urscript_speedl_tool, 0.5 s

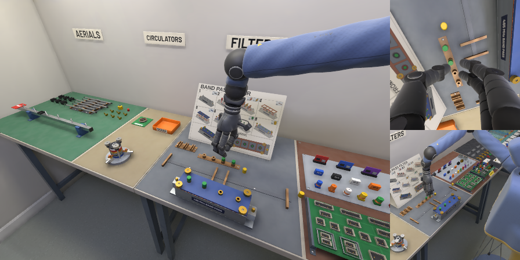R 125 486 556, -6 100 -6, -70 -9 -71, 18, tips 0 -21 176, 15 19 178, -15 19 178. Camera 576, 0 57 82, 100 0 0

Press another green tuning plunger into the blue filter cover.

speedl(in_tool([-0.005, -0.014, 0.036, -0.01, -0.01, 0.06]), a=5)
rq_move(225)
set_thumb([0.000, 0.000, 0.000])
set_index([0.000, 0.000, 0.000])
set_middle([0.000, 0.000, 0.000])
